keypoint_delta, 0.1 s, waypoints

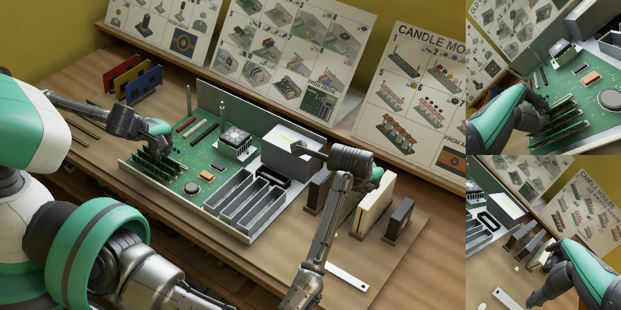R 239 843 790, 1 100 0, 47 -1 88, 72, tips 15 -12 123, 16 106 124, 6 44 75, -10 40 66, -21 39 60. L -182 971 1058, -2 100 8, -55 6 -83, 0, tips 13 -39 124, 24 -52 126, 6 -53 125, -10 -43 56, -22 -42 51. Base. Camera 1026, 0 68 74, 100 0 0

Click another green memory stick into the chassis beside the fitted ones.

R502501502495499495501500502t500500500i500500500m500500501r500500500l500500500 L500511500501501498501501498t503484494i498509496m499508496r500501500l500500500 B500500500
